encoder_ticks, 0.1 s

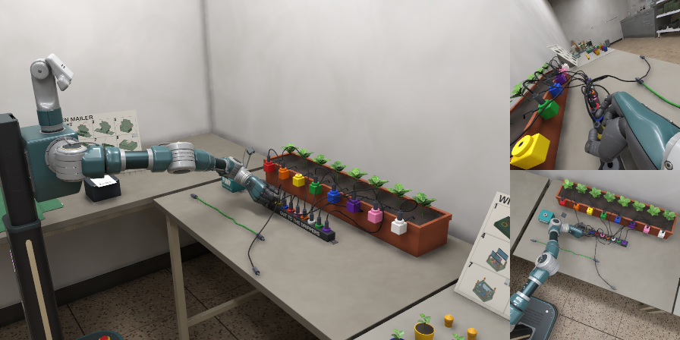R joints 85 14 -121 44 -134 86 7, 764 -292 62, 75 -42 -51, -50 -87 0, 12, tips 17 28 106, 17 67 108, 7 44 71, -10 40 64, -22 40 56. Torso joints 626. Base. Camera -273 -1714 836, 51 78 -35, 83 -56 -4
3010,2202,673,2545,522,3029,2128,12,17,28,106,17,67,108,7,44,71,-10,40,64,-22,40,56,626,0,0,2048

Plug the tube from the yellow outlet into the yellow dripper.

3009,2202,673,2544,522,3028,2128,17,17,24,106,16,70,107,7,44,74,-10,40,65,-22,40,58,626,0,0,2048
